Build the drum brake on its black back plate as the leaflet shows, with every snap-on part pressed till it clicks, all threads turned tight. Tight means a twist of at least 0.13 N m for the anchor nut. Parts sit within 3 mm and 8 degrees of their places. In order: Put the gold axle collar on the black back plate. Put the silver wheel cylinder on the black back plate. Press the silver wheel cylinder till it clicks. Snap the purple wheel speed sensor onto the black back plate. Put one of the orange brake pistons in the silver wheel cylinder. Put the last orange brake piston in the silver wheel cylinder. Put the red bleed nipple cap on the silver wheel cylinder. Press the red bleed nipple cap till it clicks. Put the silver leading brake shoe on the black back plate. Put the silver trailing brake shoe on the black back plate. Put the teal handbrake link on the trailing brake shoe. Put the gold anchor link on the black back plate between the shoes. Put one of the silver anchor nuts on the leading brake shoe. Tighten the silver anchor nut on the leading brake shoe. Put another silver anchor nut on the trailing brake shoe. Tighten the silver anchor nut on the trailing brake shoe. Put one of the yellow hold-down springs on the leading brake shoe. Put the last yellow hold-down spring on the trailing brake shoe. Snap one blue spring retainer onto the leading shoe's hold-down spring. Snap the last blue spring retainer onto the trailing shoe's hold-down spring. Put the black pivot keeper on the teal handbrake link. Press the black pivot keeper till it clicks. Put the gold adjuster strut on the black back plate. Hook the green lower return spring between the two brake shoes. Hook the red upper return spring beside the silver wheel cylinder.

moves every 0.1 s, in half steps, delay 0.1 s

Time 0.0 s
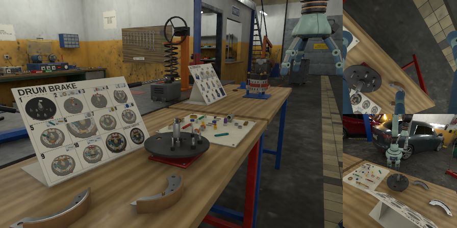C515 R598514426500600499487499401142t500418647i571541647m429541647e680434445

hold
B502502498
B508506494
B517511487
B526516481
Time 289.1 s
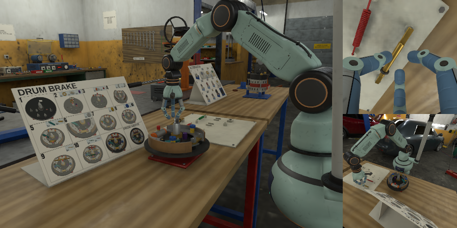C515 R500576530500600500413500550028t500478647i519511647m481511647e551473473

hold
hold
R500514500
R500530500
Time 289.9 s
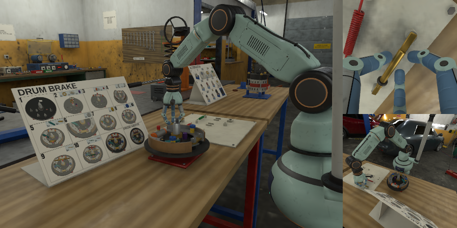C515 R500583530500600500413500550028t500478647i519511647m481511647e549476475

hold
Rt500505500i495497500m505498500
hold
Rt500505500m505497500
Rt500501500i495497500m505497500
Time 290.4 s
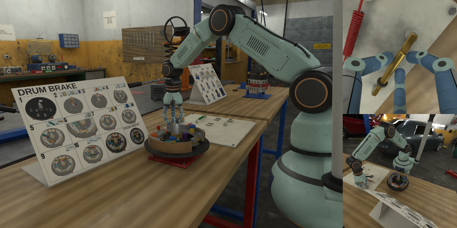C515 R500583530500600500413500550020t500482647i515509647m485509647e549476475

Ri495497500m505497500
Rt500499500i499499500m505497500
Rm505496499
Rm506496499
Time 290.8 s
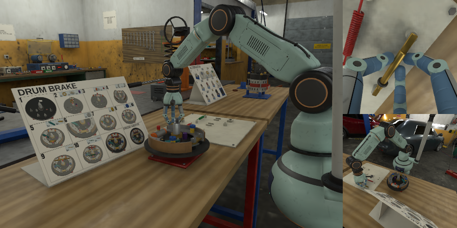C515 R500583530500600500413500550015t500481647i512507647m488507647e549476475

Rm506496499
hold
Rt500506498i494497497m505496496
Rt500514494i484491491m514490489
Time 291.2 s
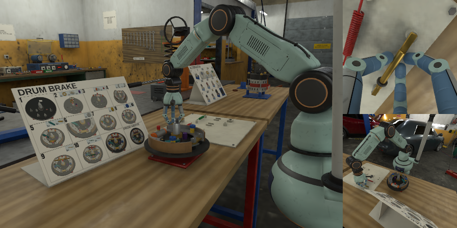C515 R500583530500600500413500550013t500480647i513507647m493505648e549476475

Rt500521489i476486483m522485481
Rt500523488i478487484m523485481
Rt500522488i479487484m522485482
R499494502
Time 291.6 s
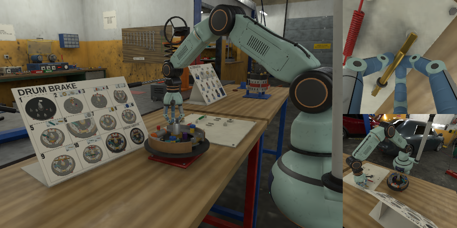C515 R500583530500600500413500550005t500482647i507505644m496504645e549476475

R499484502
R500474500
R500468500
R498466499m523485481
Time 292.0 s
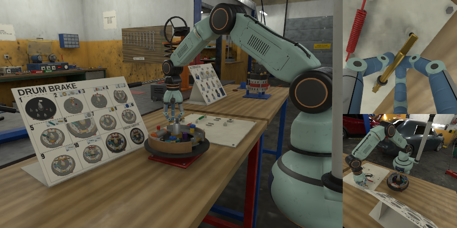C515 R500579530500600500413500550005t500482647i506505644m496504645e551474474

R497470497
R500482500
hold
hold
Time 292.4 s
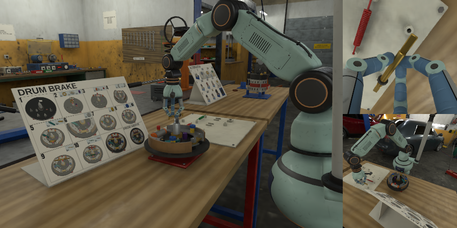C515 R500574530499600500413499550005t500482647i506504644m496504645e551472473

hold
R498480490
R496460476501500498500
R495450449501500496500
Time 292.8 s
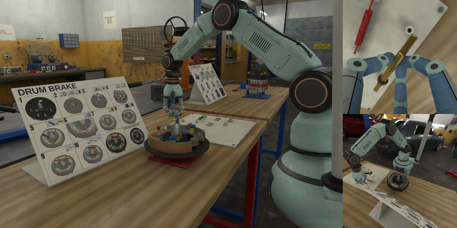C515 R500571529500600500413500550005t500482647i506504644m496504645e552469470

R493450421501500496500
R490456403501500496500
R491464399501500496500
R489470397502500494500
